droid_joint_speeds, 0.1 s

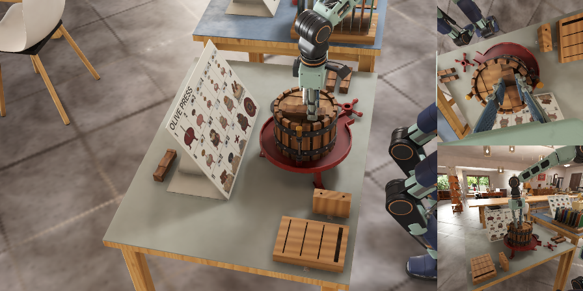R joints -34 33 13 87 -13 67 -129, 427 334 242, 0 -12 -99, 0 99 -12, 27. Torso joints 318. Base. Camera 270 1527 1274, 25 -68 -69, -96 -26 -9

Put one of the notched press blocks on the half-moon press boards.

[0.17, -0.11, 0.07, 0.18, 0.15, -0.24, -0.12, 1.00, 0.000, 0.000, 0.000, 0.00]
